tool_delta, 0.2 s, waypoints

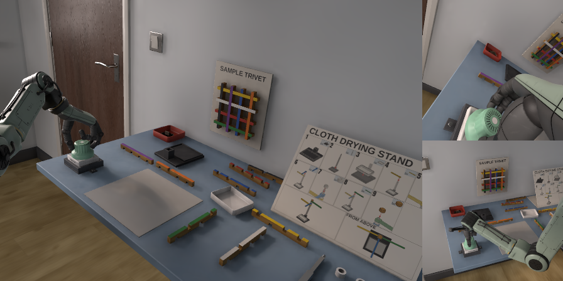R -414 536 1088, 0 100 0, 81 0 58, 50, tips 20 20 149, 31 89 150, 8 89 150, -13 48 79. Base. Camera 1421, 4 40 91, 100 -9 0

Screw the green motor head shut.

R500500501500500507481t501530493i499486497m500485495r500500496 B500500500
